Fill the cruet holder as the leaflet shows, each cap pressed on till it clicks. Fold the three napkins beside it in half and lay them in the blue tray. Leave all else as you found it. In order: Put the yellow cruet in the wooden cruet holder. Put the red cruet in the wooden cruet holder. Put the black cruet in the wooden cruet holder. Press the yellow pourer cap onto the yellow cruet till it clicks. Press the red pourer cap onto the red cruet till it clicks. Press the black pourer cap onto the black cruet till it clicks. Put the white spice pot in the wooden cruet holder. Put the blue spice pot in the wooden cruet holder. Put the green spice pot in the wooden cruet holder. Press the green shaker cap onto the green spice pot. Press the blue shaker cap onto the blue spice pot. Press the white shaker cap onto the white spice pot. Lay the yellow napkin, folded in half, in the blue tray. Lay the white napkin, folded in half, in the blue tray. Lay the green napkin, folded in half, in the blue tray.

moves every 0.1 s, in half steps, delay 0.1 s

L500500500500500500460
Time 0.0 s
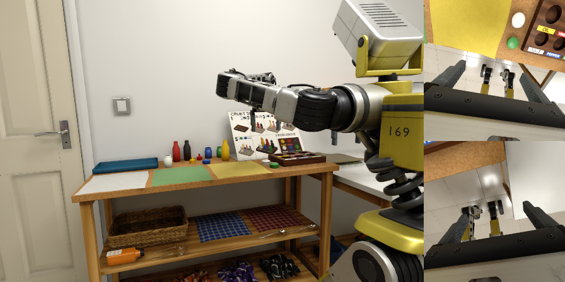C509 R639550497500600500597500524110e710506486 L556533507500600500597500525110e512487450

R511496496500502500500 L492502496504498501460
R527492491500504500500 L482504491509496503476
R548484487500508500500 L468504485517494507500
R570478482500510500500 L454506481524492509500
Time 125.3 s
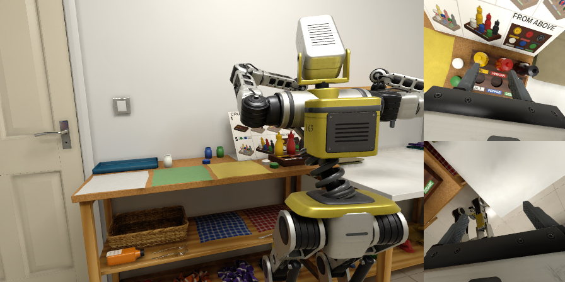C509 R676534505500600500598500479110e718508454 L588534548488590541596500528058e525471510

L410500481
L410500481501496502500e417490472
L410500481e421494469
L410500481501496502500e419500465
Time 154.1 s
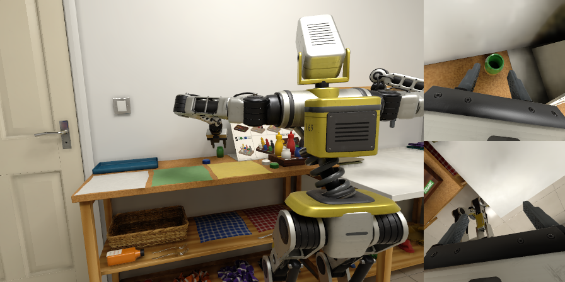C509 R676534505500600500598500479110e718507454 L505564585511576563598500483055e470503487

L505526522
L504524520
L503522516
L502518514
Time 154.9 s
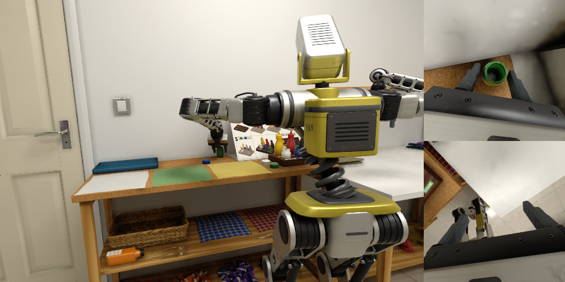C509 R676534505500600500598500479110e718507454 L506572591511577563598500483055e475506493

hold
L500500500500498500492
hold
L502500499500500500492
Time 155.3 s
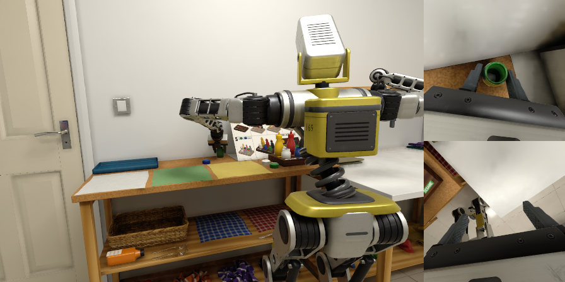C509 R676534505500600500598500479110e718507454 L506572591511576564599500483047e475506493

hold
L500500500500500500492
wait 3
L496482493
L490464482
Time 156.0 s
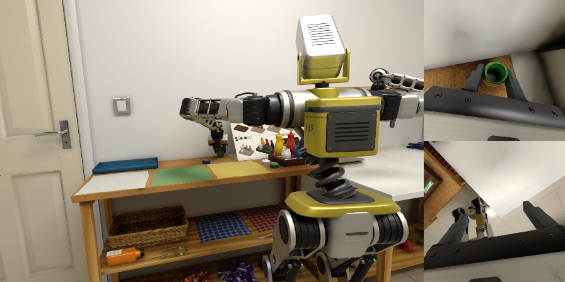C509 R676534505500600500598500479110e718507454 L506572591511577563599500483043e475506493

L490446463500498500500
L492442444500494500500e466472448
L500448429500492500500e467476443
L506458420500490500500
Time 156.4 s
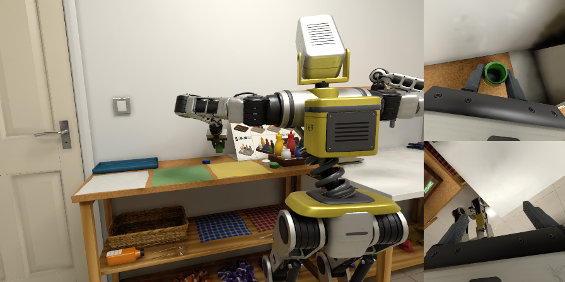C509 R676534505500600500598500479110e718507454 L504562584509576564599500485043e470502485

L512464419498488501500
L521464420498486501500
L537468425500486500500
L553474435500486500500
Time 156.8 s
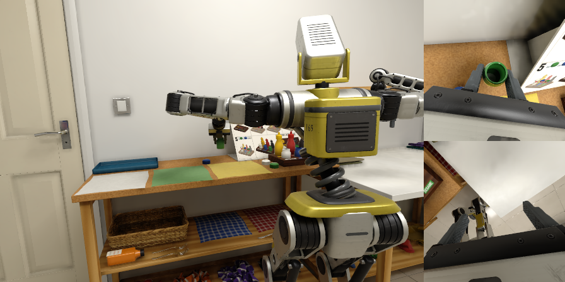C509 R676534505500600500598500479110e718508454 L507553567504577564600500494043e464500473

L567480447500484500500
L576482457500484500500
L580486462500486500500e533468557
L583488463500488500500
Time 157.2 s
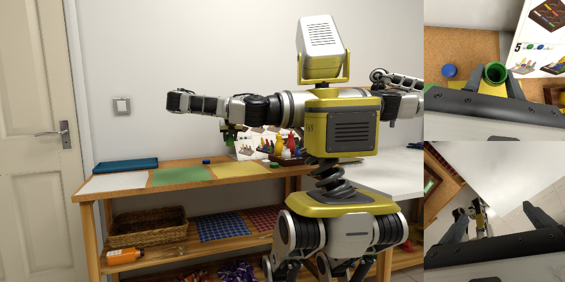C509 R676534505500600500598500479110e718507454 L522548554496576564600500507043e467496479

L583490465500488500500
L583494465499488498500
L584496467497490499500
L584498467498492501500
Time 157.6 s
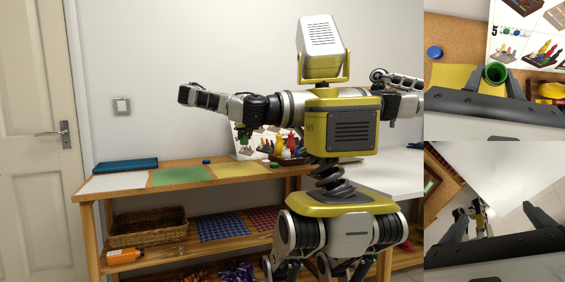C509 R676534505500600500598500479110e718507454 L540546546490576564599500515043e479490495

L586500468500492500500e586474567
L586500468500492500500
L586498473500492500500
L587500476499494498500
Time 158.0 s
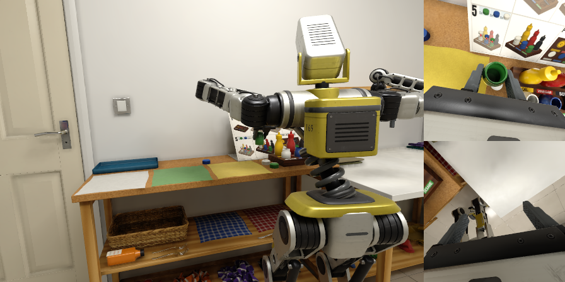C509 R676534505500600500598500479110e718508454 L559546540486577563598501521043e499486508

L590500486
L591500496500498500500
L590500507
L591500515
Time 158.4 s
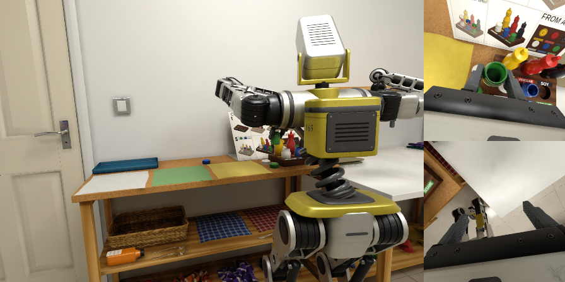C509 R676534505500600500598500479110e718508454 L578546538484577562597501524043e520486516

L590500518
L590500518
L590498518
L592498517
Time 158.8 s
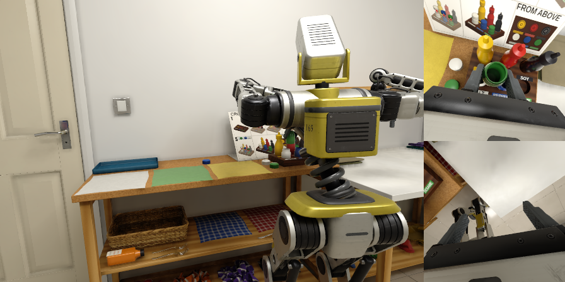C509 R676534505500600500598500479110e718508454 L597546541484577562597501525043e539487517

L592498517
L587504516
L571524513
L554548510
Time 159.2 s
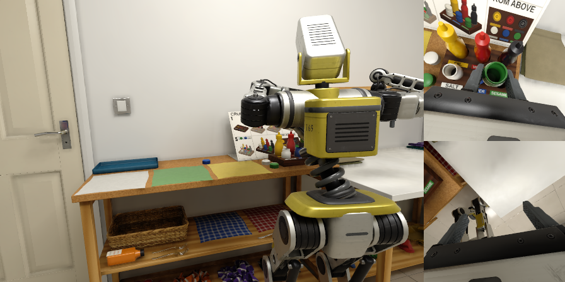C509 R676534505500600500598500479110e718508454 L614546545484577562597501524043e553490515

L530560507
L509560503
L498548501
L498532501
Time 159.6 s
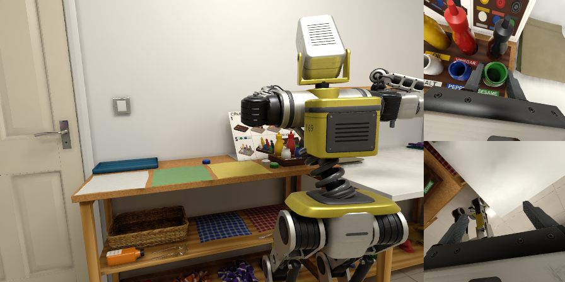C509 R676534505500600500598500479110e718508454 L622559546484577562597500524043e561498514

L500518500
hold
hold
hold
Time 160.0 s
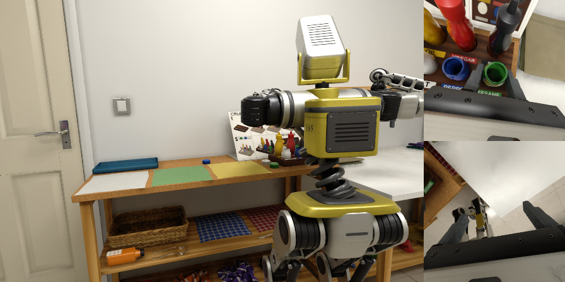C509 R676534505500600500598500479110e718508454 L621562546484577562597500524043e561499514

L500500500
L500502500
L500506500
L500510500
L500512500
L500512500
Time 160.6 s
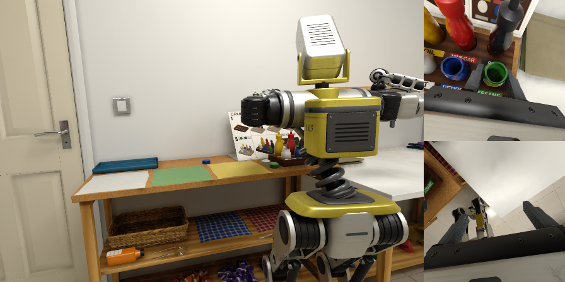C509 R676534505500600500598500479110e718508454 L621564546484577562597500524043e561500514

L500512500
L500510500
L500510500
L500510500
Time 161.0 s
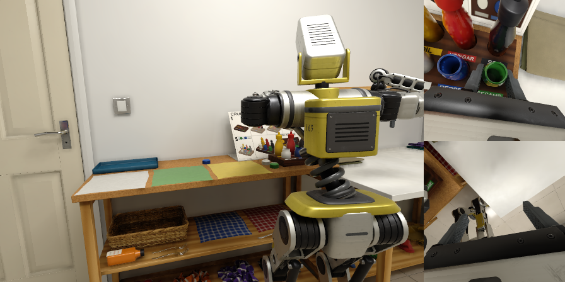C509 R676534505500600500598500479110e718508454 L621566546484577562597500524043e562501514

L500510500
L500508500
hold
L500502500
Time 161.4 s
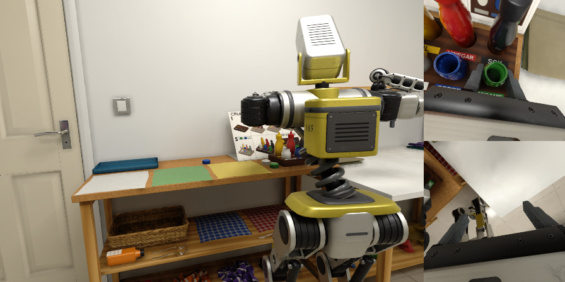C509 R676534505500600500598500479110e718508454 L621568546484577562597500524043e562502514

hold
hold
L500502500500500500510
hold
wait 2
